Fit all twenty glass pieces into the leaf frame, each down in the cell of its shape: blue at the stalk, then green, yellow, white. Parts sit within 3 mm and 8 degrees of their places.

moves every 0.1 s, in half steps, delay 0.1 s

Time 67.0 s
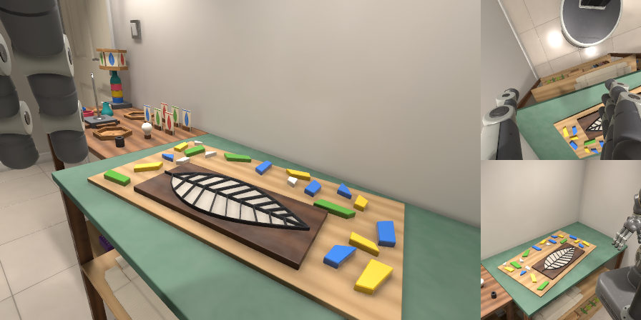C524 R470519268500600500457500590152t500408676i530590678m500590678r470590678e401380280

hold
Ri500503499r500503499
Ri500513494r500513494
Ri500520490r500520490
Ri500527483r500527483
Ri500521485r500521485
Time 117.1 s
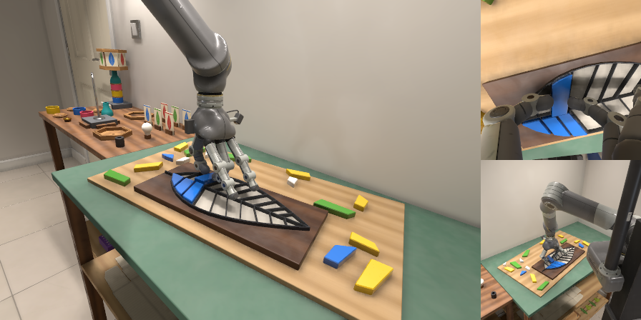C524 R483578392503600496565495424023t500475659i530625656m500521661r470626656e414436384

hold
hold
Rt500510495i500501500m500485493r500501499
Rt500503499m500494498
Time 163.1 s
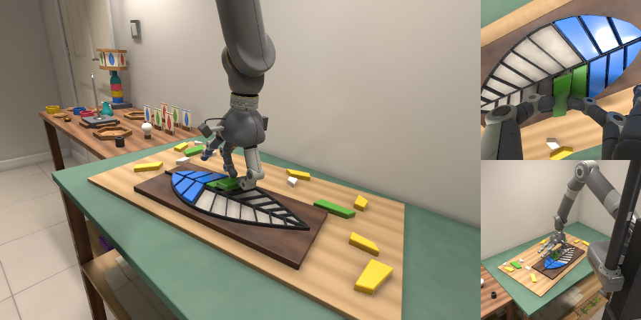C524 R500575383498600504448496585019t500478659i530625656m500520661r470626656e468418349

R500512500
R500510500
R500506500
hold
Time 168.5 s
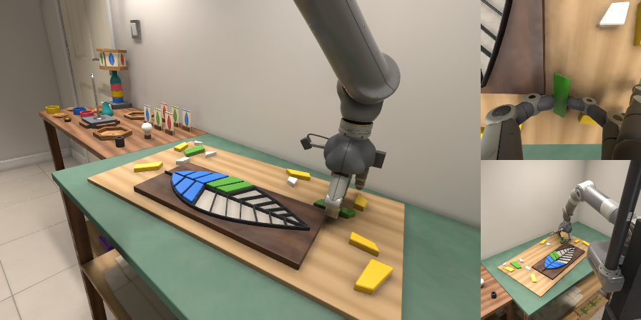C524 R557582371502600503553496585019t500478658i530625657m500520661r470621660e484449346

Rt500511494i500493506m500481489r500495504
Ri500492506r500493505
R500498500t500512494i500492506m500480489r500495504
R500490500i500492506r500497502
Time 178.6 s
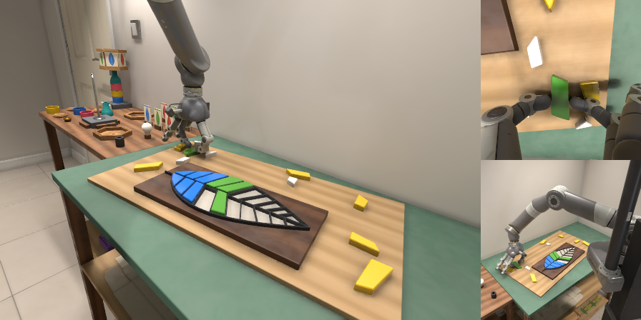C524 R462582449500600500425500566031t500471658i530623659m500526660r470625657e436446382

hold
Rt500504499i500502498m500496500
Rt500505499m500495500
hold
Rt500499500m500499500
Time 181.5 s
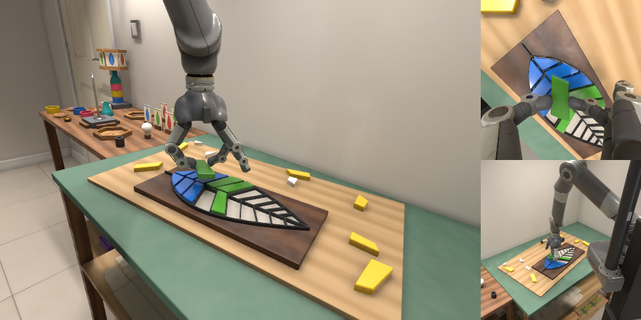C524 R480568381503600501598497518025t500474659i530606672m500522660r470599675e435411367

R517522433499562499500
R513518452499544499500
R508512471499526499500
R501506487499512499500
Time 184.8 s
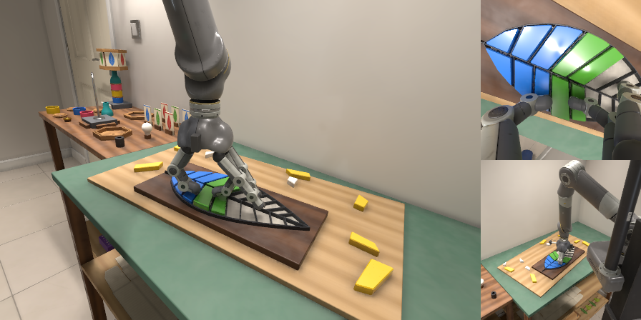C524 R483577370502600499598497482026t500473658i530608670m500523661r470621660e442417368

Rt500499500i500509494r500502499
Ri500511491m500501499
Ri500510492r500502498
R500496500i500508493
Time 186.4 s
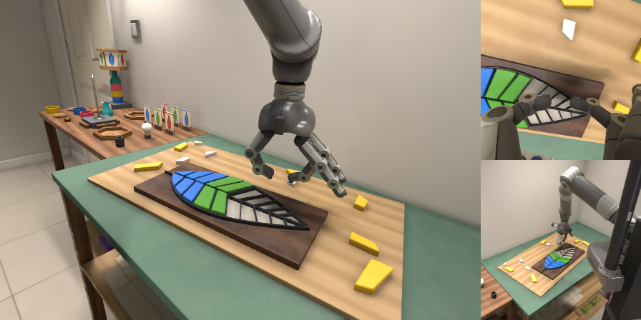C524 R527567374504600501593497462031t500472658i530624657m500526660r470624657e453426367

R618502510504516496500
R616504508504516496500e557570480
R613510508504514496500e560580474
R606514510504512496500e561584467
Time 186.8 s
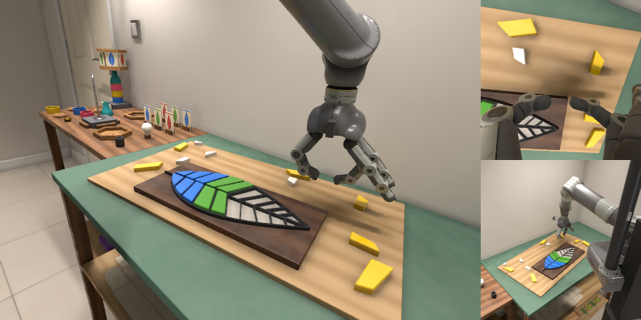C524 R553568376505600502587496452031t500472658i530624657m500526660r470624657e466441363

R596516509503512497500
R579516506503510497500
R554514504504506496500
R531510505503504497500
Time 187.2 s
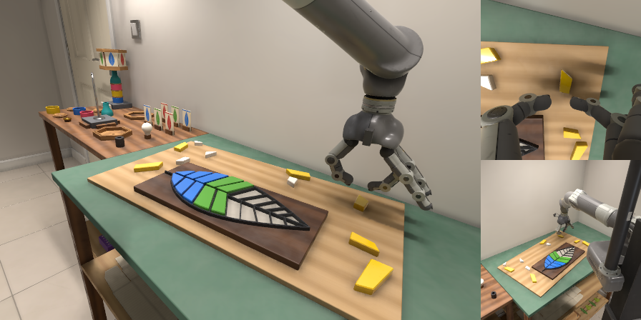C524 R572571377506600502583496445031t500472658i530624657m500526660r470624657e479461354

hold
hold
hold
R500498500501500499500
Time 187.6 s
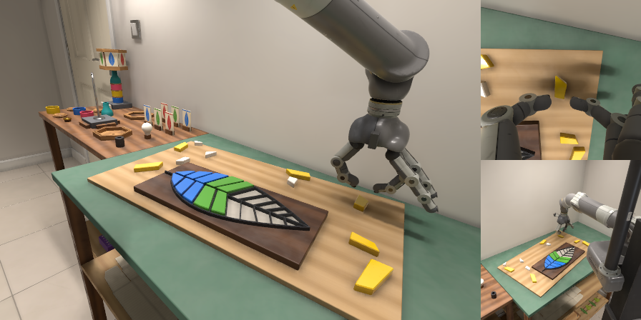C524 R575572378507600503582496444031t500472658i530624657m500526660r470624657e482466351

hold
R500500500
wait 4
R500508500
R503516500
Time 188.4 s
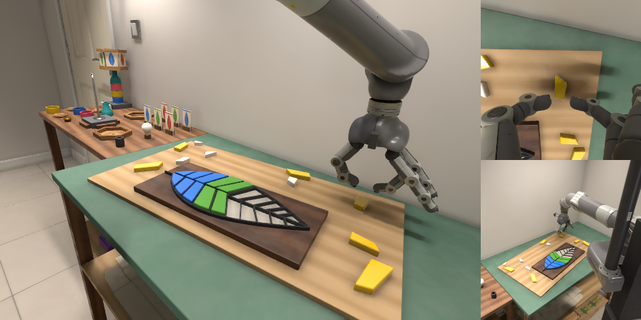C524 R575572378508600504582496444031t500472658i530624657m500526660r470624657e482465351

R503522500
R503526500
R500530500
R500528500
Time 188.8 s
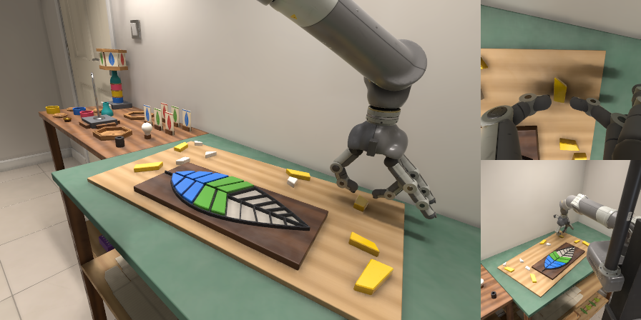C524 R575577378508600503582496444031t500472658i530624657m500526660r470624657e483470350

R500524500
R500516500
hold
R500502500
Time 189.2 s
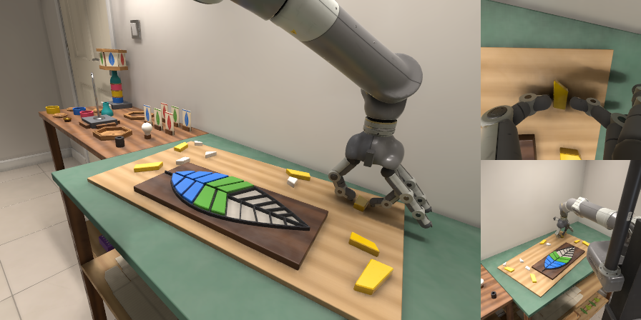C524 R575582378508600503582496444031t500472658i530624657m500526660r470624657e484474348

hold
hold
Rt500505499m500496500
Rt500512499m500489500
Rt500503498i500499501m500496498r500499501
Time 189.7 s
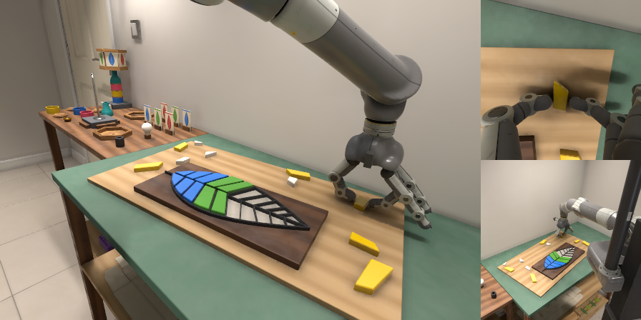C524 R575582378508600504582496444027t500474658i530624657m500524660r470624657e484474348

Rt500501500i500501500m500498500r500500499
Rt500499499i500500501m500495498r500499500
Rt500505498i500494505m500488496r500495505
Rt500509495i500493506m500482491r500495505
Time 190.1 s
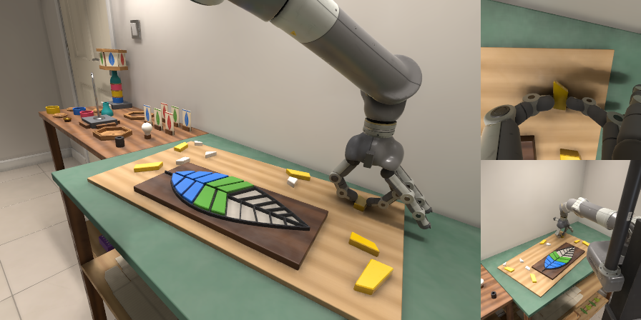C524 R575582378508600504582496444019t500477658i530625657m500519659r470623658e484474348

Rt500511494i500491507m500482490r500492506
R500500500t500512494i500494504m500481490r500492506
R500492500i500496503r500492506
R500484500i500499501r500492505
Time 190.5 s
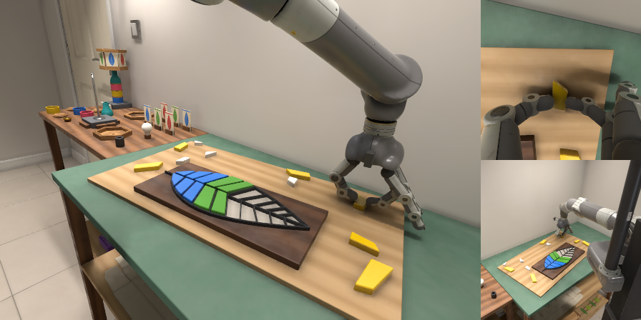C524 R575582378508600504582496443018t500476658i530608671m500518660r470613666e484474348

R500472500t500513493i500501499r500492505
R499462499r500492505
R490456496500498500500r500492505
R473460491499492501500i500496502r500492505
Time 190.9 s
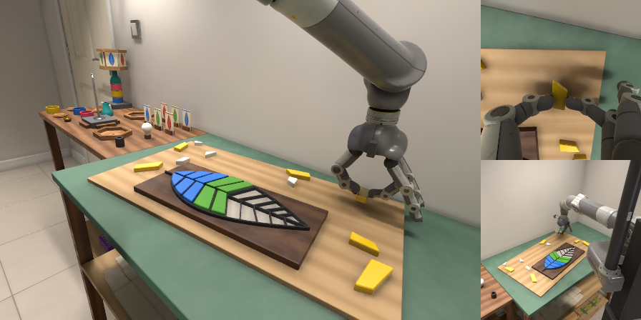C524 R575575378508600504583496444018t500476659i530608670m500518660r470605672e483469350

R454468484499486501500
R440476479500482500500i500494503r500497501e461420535
R427480472499478499500i500494503r500499500e456416532
R413482467497472500500e455410521
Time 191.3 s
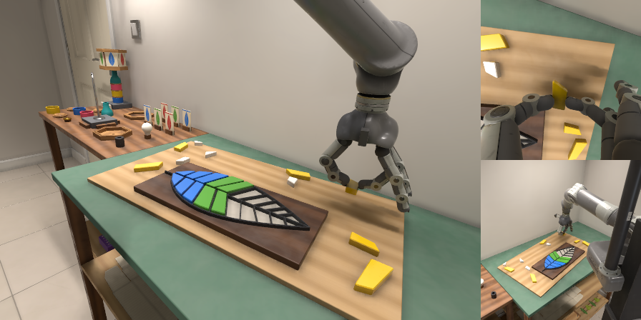C524 R562568373508600505590495456018t500476659i530602673m500518660r470597675e473447358

R403488463499470501500i500495502r500497501e459410508
R397496460499468501500
R391504458499466501500i500496502
R389510458499466501500
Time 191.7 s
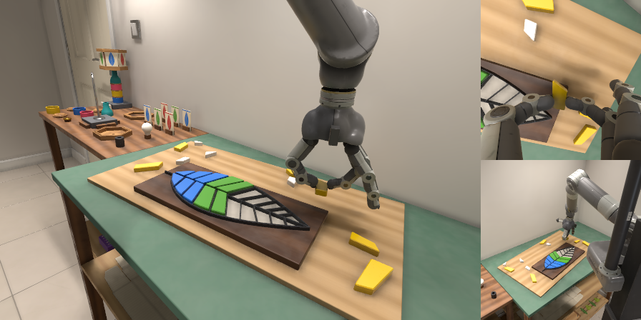C524 R539567365507600507598494480018t500476659i530597675m500518660r470595676e466427358

R393514459499466501500
R403518463499470501500
R420520471499476501500
R446516479499484501500
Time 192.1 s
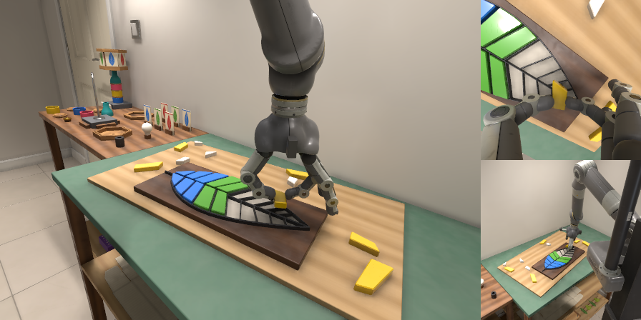C524 R519570358506600507600494501018t500476659i530595676m500518660r470595676e465417352

R470510488499490501500
R487506496
hold
hold
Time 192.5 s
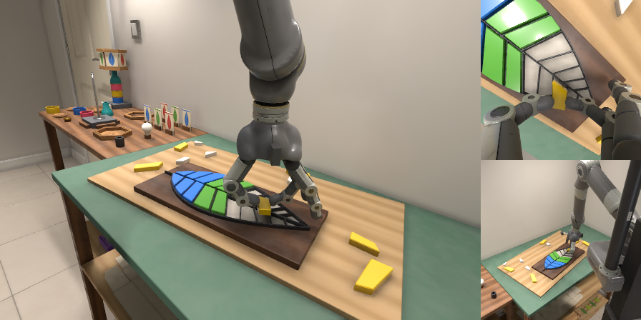C524 R514573355506600507600494508018t500476659i530595676m500518660r470595676e467415348

hold
Ri500511494m500482490r500510495
Rr500512494
Ri500511494r500511494
Ri500511493r500511493
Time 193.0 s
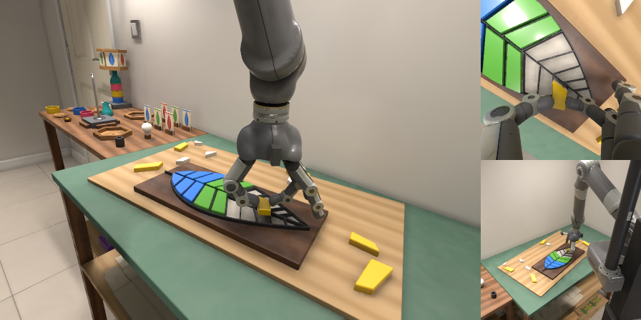C524 R514573356505600507600494507018t500477659i530603672m500518660r470602673e466415348

Ri500511493r500511493
Ri500511492r500511492
Ri500510492r500510492
Ri500510492r500510492
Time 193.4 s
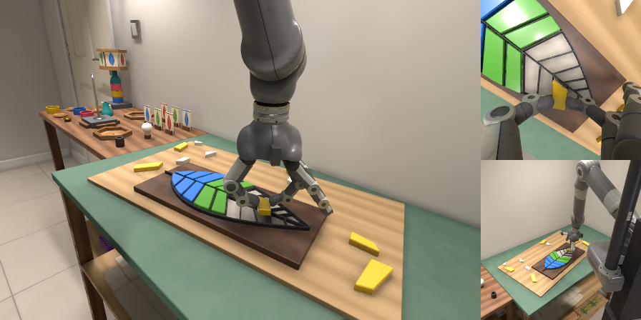C524 R514573356505600507600494507018t500477659i530616664m500518660r470615664e466415348

hold
hold
R500504497
R501512496
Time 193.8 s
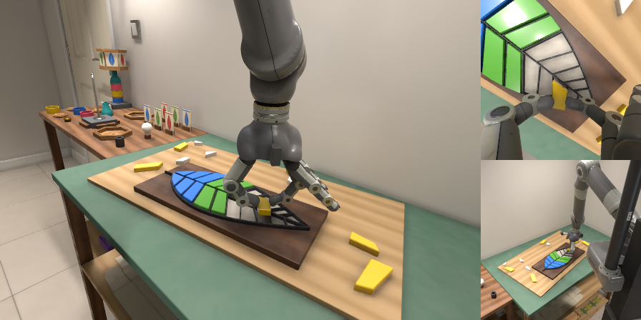C524 R514573356505600507600494507018t500477659i530626656m500518660r470626656e467415348

R503516497
R501516499
R500516500
R500514500500502500500
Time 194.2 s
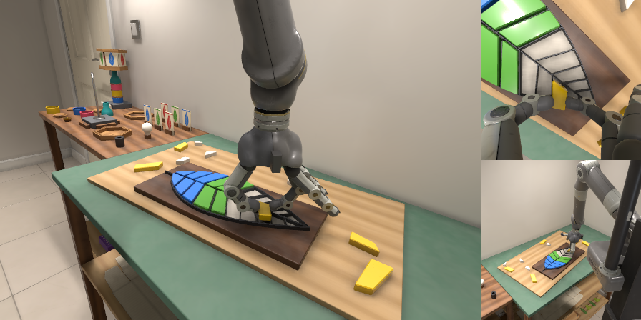C524 R514576355505600507600494507018t500477659i530626656m500518660r470626656e469417348

R501510499
R499508499
R499504499
hold
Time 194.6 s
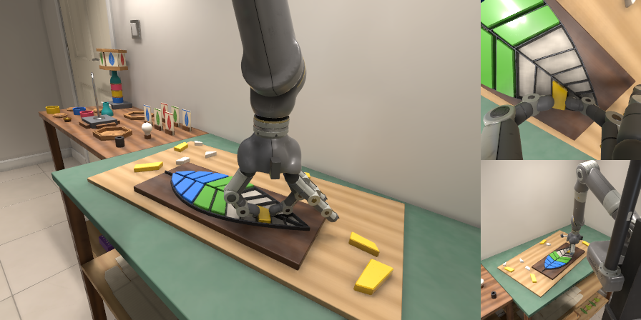C524 R514578355505600507600494507018t500477658i530626656m500518660r470625656e470419348

hold
Rt500507497i500501499m500490496r500501499
Rt500500501i500499500m500499500r500499500
Rt500498500i500499500m500501500r500499500
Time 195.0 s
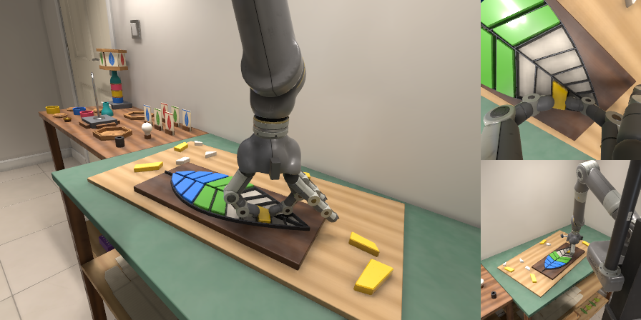C524 R514578355505600507600494507018t500477659i530625657m500518660r470625657e470419348

Rt500496500i500501499m500503500r500501499
hold
Rm500502500
Rt500499500i500503497m500502500r500503497
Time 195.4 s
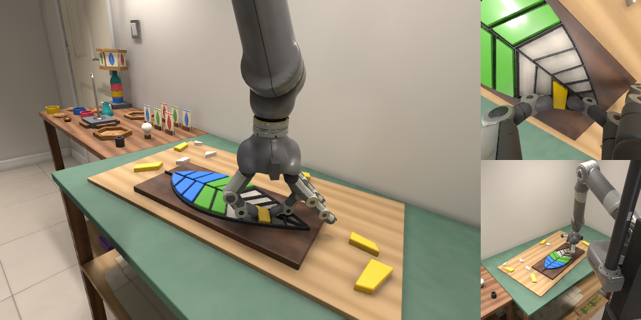C524 R514579355505600507600494507024t500473658i530623658m500521660r470623658e470419348

Rt500501500i500502498r500502498
R500496500t500502500e493500507
R500488500
R506478500500496500500
R518470495500490500500r500503497
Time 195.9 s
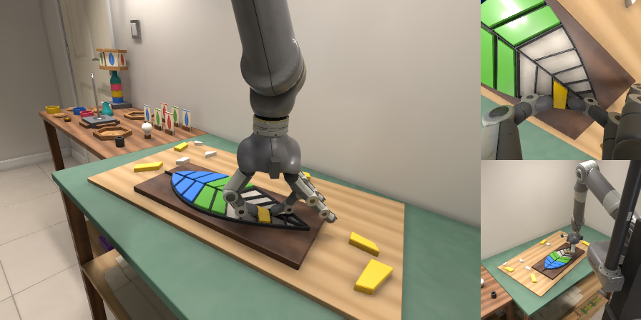C524 R514577355505600507600494507024t500475658i530623659m500522660r470623659e469419349

R538466489499482501500i500503497
R560468483497470500500
R583478479496460499500
R597492473494452500500
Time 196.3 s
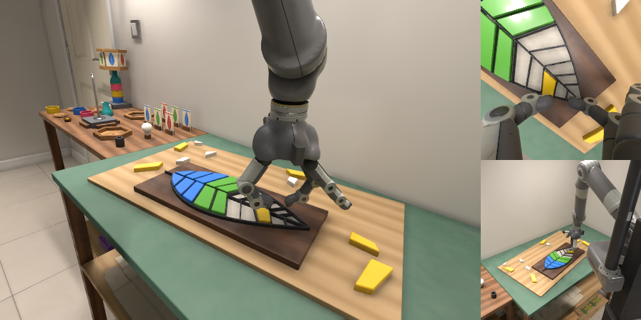C524 R522570353504600507598494521024t500475658i530623659m500522660r470622659e469416347

R604504472496448502500
R607508472496448499500
R600510473497452497500
R586512476498458496500
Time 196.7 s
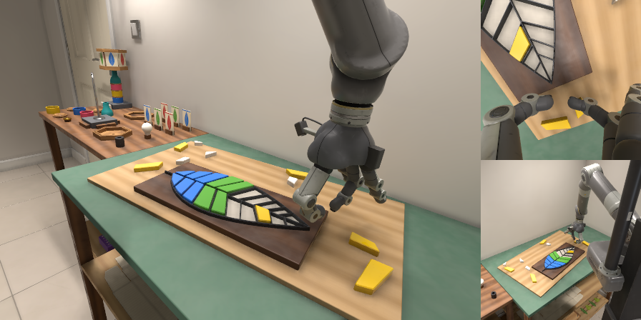C524 R547571346502600504579496561024t500475658i530622659m500522660r470622659e482429338

R567512481498466496500e532544478
R544510489500478497500
R523506497500488497500
R508502500
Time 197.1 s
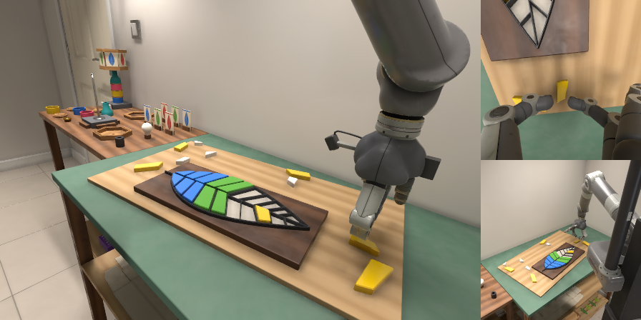C524 R560573342502600503563496577024t500475658i530622659m500522660r470622659e488436334

hold
hold
hold
hold
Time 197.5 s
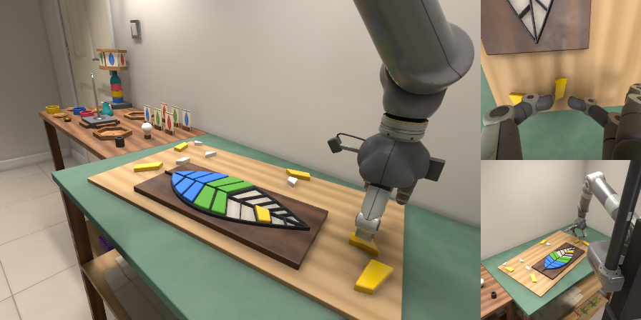C524 R561573342503600503562496578024t500475658i530622659m500522660r470622659e488436334

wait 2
R500506500
R500514500
R500520500
R500524500
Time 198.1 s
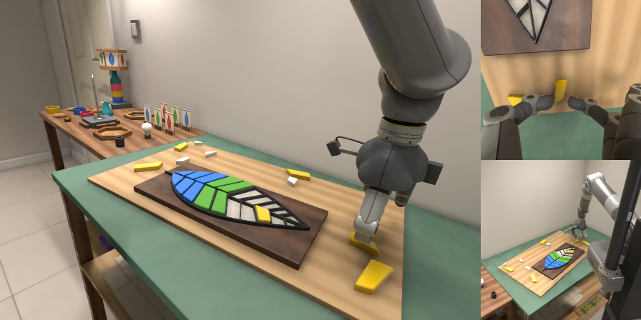C524 R561575343503600503562496578024t500475658i530622659m500522660r470622659e488437334

R501526499500502500500
R501526499
R500522500
R499514501
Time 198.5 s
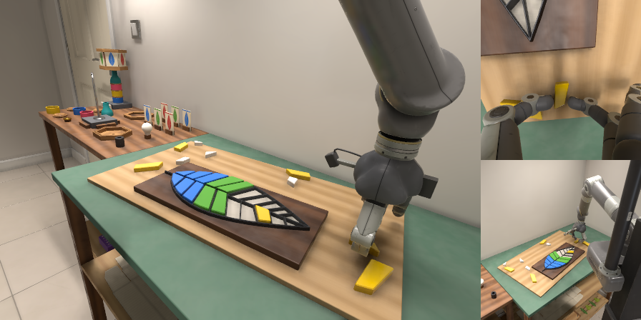C524 R561581342503600503563496577024t500475658i530622659m500522660r470622659e489442334

hold
hold
hold
Rt500505500i500502498m500494500r500502498
hold
